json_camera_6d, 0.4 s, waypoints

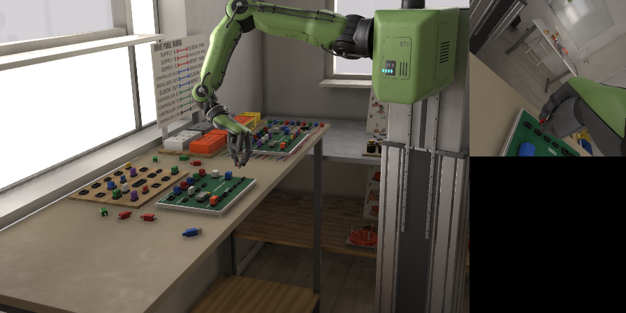R 13 14 1532, 1 100 -3, 86 -3 -50, 0, tips 15 40 125, 24 56 125, 6 56 126, -10 43 56. Base. Camera 545, -4 -95 -30
{"arm": {"position": [0.013, 0.014, 1.532], "rotation": [0.502, 0.020, 0.865, 0.865, -0.028, -0.501], "gripper": 0.000, "thumb": [0.015, 0.040, 0.125], "index": [0.024, 0.056, 0.125], "middle": [0.006, 0.056, 0.126], "ring": [-0.010, 0.043, 0.056]}, "base": [0.000, 0.000, 0.000]}

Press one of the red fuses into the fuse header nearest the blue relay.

{"arm": {"position": [0.025, 0.021, 1.529], "rotation": [0.397, -0.032, 0.917, 0.917, -0.017, -0.398], "gripper": 0.000, "thumb": [0.016, 0.058, 0.118], "index": [0.021, 0.047, 0.122], "middle": [0.005, 0.046, 0.121], "ring": [-0.010, 0.042, 0.056]}, "base": [0.000, 0.000, 0.000]}
